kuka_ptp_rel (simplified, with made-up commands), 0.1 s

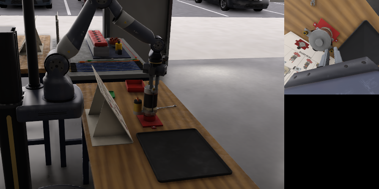R joints 6 38 85 0 57 121, 524 -47 212, 0 0 -100, 80 -60 -1, 17. Torso joints 587. Base. Camera 40 -1538 783, 26 90 -36, 97 -26 4

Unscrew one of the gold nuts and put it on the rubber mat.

PTP_REL {A1 -0.04, A2 0.00, A3 -0.01, A4 -0.09, A5 -0.04, A6 1.44}
